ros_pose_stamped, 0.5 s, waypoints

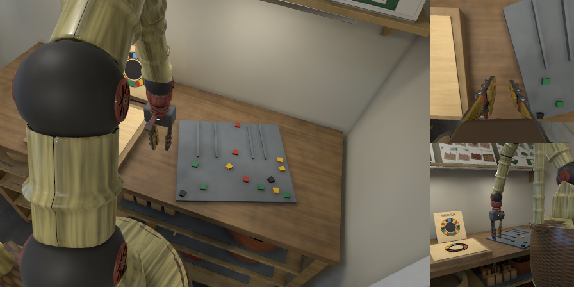R 516 231 953, 0 1 -100, 28 -96 -1, 32. Base. Camera -10 -185 1768, 60 24 -76, 49 -86 11
pose: {position: {x: 0.5158, y: 0.2315, z: 0.9529}, orientation: {x: -0.990, y: -0.142, z: -0.001, w: 0.004}}
gripper: {position: 0.0319}
base: {forward: 0.0000, left: 0.0000, turn_left: 0.000}

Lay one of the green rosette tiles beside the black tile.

pose: {position: {x: 0.5387, y: 0.1146, z: 0.9374}, orientation: {x: -0.990, y: -0.141, z: -0.001, w: -0.001}}
